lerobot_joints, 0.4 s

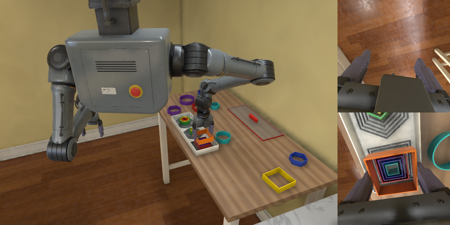R joints 58 59 -98 115 -62 -30 -67, 311 -281 933, 0 0 -100, 45 -89 0, 85. L joints -33 2 6 132 27 -101 -30, 231 317 971, 0 0 -100, 0 -100 0, 94. Torso joints 608. Base. Camera -834 -284 1753, 85 14 -51, 13 -99 -5
{"right_j1.pos": 57.8, "right_j2.pos": 59.1, "right_j3.pos": -98.4, "right_j4.pos": 115.1, "right_j5.pos": -62.1, "right_j6.pos": -29.8, "right_j7.pos": -66.9, "right_grip.pos": 91, "left_j1.pos": -33.1, "left_j2.pos": 1.8, "left_j3.pos": 5.8, "left_j4.pos": 132.3, "left_j5.pos": 26.7, "left_j6.pos": -100.5, "left_j7.pos": -30.2, "left_grip.pos": 100, "t1.pos": 608.0, "forward.pos": 0.0, "left.pos": 0.0, "turn_left.pos": 0.0}

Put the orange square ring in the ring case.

{"right_j1.pos": 57.2, "right_j2.pos": 59.7, "right_j3.pos": -98.6, "right_j4.pos": 115.9, "right_j5.pos": -61.5, "right_j6.pos": -30.1, "right_j7.pos": -67.7, "right_grip.pos": 87, "left_j1.pos": -33.2, "left_j2.pos": 1.8, "left_j3.pos": 5.8, "left_j4.pos": 132.3, "left_j5.pos": 26.7, "left_j6.pos": -100.5, "left_j7.pos": -30.1, "left_grip.pos": 100, "t1.pos": 608.0, "forward.pos": 0.1, "left.pos": -0.1, "turn_left.pos": 0.0}
